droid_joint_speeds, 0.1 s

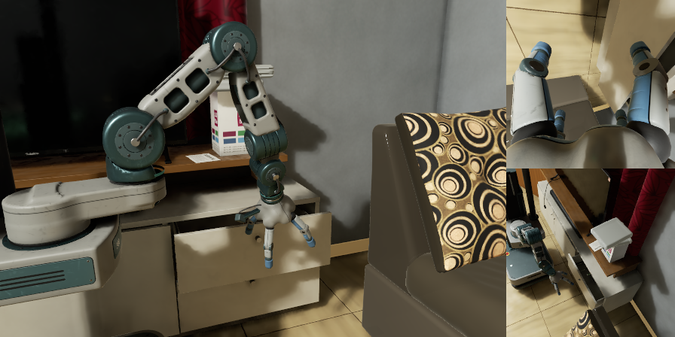R joints -9 6 43 125 -21 -5 -45, 589 165 206, 26 37 -89, 59 67 45, 160, tips 0 -93 158, 94 0 157, 0 94 158, -93 0 157. Torso joints 324. Camera 230 -733 656, 29 92 -25, 95 -31 -2

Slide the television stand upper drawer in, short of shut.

done
